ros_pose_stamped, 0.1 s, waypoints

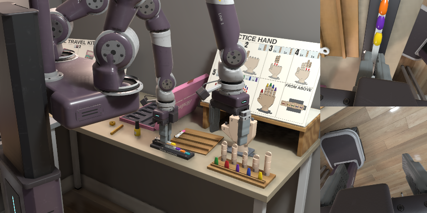R 284 -385 1012, 0 0 -100, 0 -100 0, 94. L 366 -1 825, -1 1 -100, -97 -26 1, 9. Base. Camera -478 -1083 1494, 56 74 -37, 80 -61 -1
right_pose: {position: {x: 0.2837, y: -0.3847, z: 1.0119}, orientation: {x: -1.000, y: 0.000, z: 0.001, w: 0.001}}
right_gripper: {position: 0.0940}
left_pose: {position: {x: 0.3664, y: -0.0008, z: 0.8246}, orientation: {x: 0.794, y: -0.608, z: -0.006, w: 0.001}}
left_gripper: {position: 0.0091}
base: {forward: 0.0000, left: 0.0000, turn_left: 0.000}

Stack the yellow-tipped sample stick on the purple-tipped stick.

right_pose: {position: {x: 0.2839, y: -0.3843, z: 1.0120}, orientation: {x: -1.000, y: 0.000, z: 0.000, w: 0.000}}
left_pose: {position: {x: 0.3664, y: -0.0008, z: 0.8146}, orientation: {x: 0.795, y: -0.607, z: -0.001, w: -0.003}}
left_gripper: {position: 0.0001}
